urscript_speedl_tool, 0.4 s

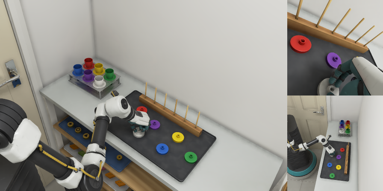R 25 932 791, 0 100 0, 93 0 36, 17, tips 15 31 124, 24 62 125, 6 63 125, -10 40 66, -21 39 59. Base. Camera 1815, 3 67 74, 100 -5 0

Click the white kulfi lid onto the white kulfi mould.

speedl(in_tool([-0.002, 0.001, 0.005, 0.00, 0.00, 0.00]), a=5)
rq_move(237)
set_thumb([0.000, 0.010, 0.002])
set_index([0.000, -0.010, 0.000])
set_middle([0.000, -0.014, 0.001])
set_ring([0.000, 0.000, 0.000])
set_little([0.000, 0.000, 0.000])
set_base([0.000, 0.000, 0.000])
